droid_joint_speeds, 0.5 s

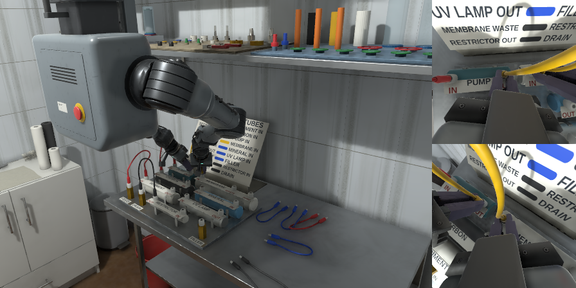R joints 61 -7 -104 53 -26 -22 91, 550 186 949, 42 42 -80, 71 -70 0, 12. L joints 25 48 -52 91 -28 -35 72, 547 269 943, 54 -13 -83, -24 -97 -1, 12. Torso joints 625. Base. Camera -456 -840 1615, 69 64 -35, 67 -74 -3

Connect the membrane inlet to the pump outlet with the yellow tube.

[0.04, 0.02, 0.04, 0.06, 0.00, -0.03, 0.00, 1.00, 0.01, 0.01, 0.01, 0.00, 0.01, 0.01, -0.01, 0.71, 0.002, 0.000, 0.000, 0.000]
